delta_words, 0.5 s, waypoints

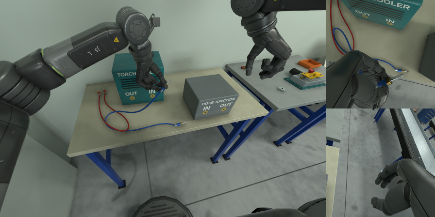R 304 221 368, 1 100 3, 96 0 -27, 26, tips 15 26 124, 23 67 125, 6 68 125, -10 40 66, -21 39 60. L -2 296 392, 66 73 -18, 60 -66 -46, 10, tips 14 -34 124, 24 -57 125, 7 -59 125, -10 -43 56, -22 -41 51. Base. Head -9 46. Camera 562, 0 73 68, 100 0 0

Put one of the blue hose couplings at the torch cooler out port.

R right 1 open 1t500500500i500500500m500500500r500500500l500500500 L left 105 up 85 away 2 tipaway 14 ccw 4 tipright 10 close 10t505480493i498509497m499511495r500500500l501501501 B500500500
